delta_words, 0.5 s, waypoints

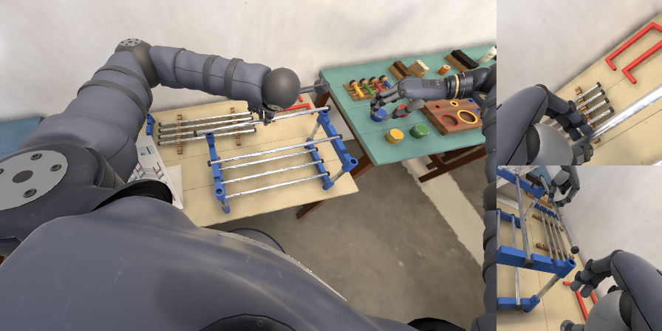R 410 419 396, -33 94 10, -89 -34 29, 36, tips 15 21 124, 24 72 126, 6 72 125, -10 40 66, -21 39 60. L 52 431 381, 0 100 -1, 22 -1 -97, 7, tips 15 -35 124, 24 -57 125, 6 -57 126, -10 -43 56, -22 -41 51. Base. Head 25 63. Camera 684, 0 89 45, 100 0 0

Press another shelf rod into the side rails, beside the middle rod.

R right 0 close 1t500500500i500500500m499500500r500500500l501500499 L right 26 down 20 near 25 tipaway 0 close 7t501489496i499506498m500505497r500501500l500500500 B500500500
